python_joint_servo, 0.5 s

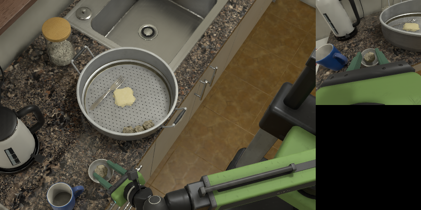R joints 41 27 -56 -64 -107, 419 -580 66, -16 -85 -50, -98 18 0, 49. Torso joints 603. Camera 760 -258 1431, -42 -20 -89, -54 84 7
arm.servo_j([0.723, 0.027, -0.983, -1.108, -1.861])
arm.gripper.move(0.049)
torso.move(0.603)

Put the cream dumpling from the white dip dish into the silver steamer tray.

arm.servo_j([0.771, 0.046, -0.854, -1.108, -1.946])
arm.gripper.move(0.046)
